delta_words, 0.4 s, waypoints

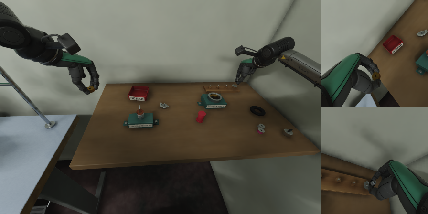R 399 310 546, 1 100 7, 24 -8 97, 6, tips 16 32 124, 16 60 125, 7 45 63, -10 43 56, -22 42 51. L -229 243 347, -1 100 0, -23 0 -97, 16, tips 15 -31 124, 24 -61 125, 7 -62 125, -10 -43 56, -22 -42 51. Base. Camera 1231, 2 68 73, 100 -3 0

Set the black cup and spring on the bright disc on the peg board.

R down 24 away 3 close 6t501507498i501493498m500500500r500500500l500500500 L right 0 close 15t501487496i499507498m500507497r500501500l501500500 B500500500
